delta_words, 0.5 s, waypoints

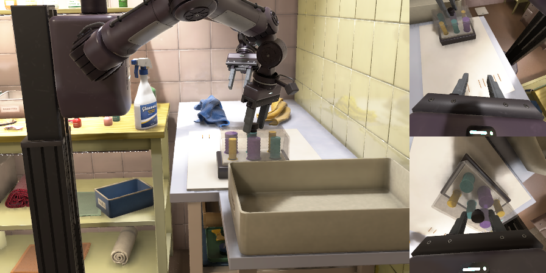R 128 322 1190, -19 97 17, -67 0 -74, 50. L 110 271 1533, -23 75 -62, -93 0 36, 43. Base. Camera 457, -1 28 96, 100 2 0

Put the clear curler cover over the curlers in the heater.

R left 7 up 67 near 8 tipaway 0 L right 0 B500500500
